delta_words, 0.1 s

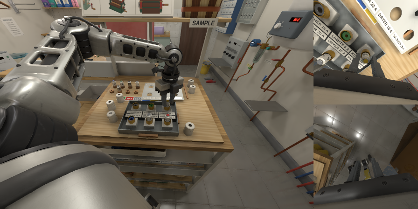R 441 254 36, 0 100 0, 62 0 -78, 32. L 52 319 379, 0 100 0, 86 0 51, 32. Base. Head 38 41. Camera 399, 0 66 75, 100 0 0

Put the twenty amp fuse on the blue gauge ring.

L up 13 away 1 B500500500
